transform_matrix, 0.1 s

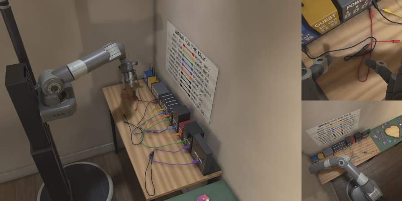R 631 354 118, 28 -28 -92, -58 -81 7, 78, tips 0 -60 176, 30 121 160, 0 42 172, -30 125 157. Base. Camera 155 -1349 1382, 26 72 -64, 94 -35 -1
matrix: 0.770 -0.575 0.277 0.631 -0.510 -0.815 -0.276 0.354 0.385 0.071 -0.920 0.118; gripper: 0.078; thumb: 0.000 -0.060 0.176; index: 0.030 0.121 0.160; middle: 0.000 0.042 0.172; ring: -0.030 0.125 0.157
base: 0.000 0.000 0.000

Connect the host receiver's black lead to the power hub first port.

matrix: 0.702 -0.673 0.233 0.631 -0.600 -0.735 -0.315 0.344 0.384 0.081 -0.920 0.110; gripper: 0.059; thumb: 0.000 -0.050 0.176; index: 0.030 0.125 0.157; middle: 0.000 0.031 0.160
